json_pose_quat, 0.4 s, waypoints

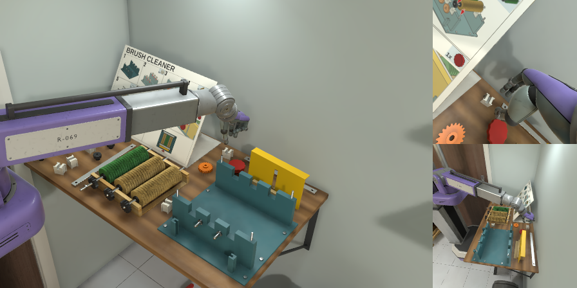R 779 -168 100, 0 0 -100, 99 13 -1, 33, tips 15 24 122, 24 71 123, 6 71 123, -9 31 79, -18 32 71. Base. Camera -237 -845 955, 66 47 -59, 61 -79 5
{"arm": {"position": [0.779, -0.168, 0.100], "rotation": [0.001, -0.658, -0.753, 0.003], "gripper": 0.033, "thumb": [0.015, 0.024, 0.122], "index": [0.024, 0.071, 0.123], "middle": [0.006, 0.071, 0.123], "ring": [-0.009, 0.031, 0.079], "little": [-0.018, 0.032, 0.071]}, "base": [0.000, 0.000, 0.000]}

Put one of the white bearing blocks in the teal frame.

{"arm": {"position": [0.798, -0.153, 0.066], "rotation": [-0.002, -0.656, -0.755, 0.000], "thumb": [0.015, 0.023, 0.122], "index": [0.024, 0.070, 0.123], "middle": [0.006, 0.072, 0.123], "ring": [-0.009, 0.032, 0.078]}}
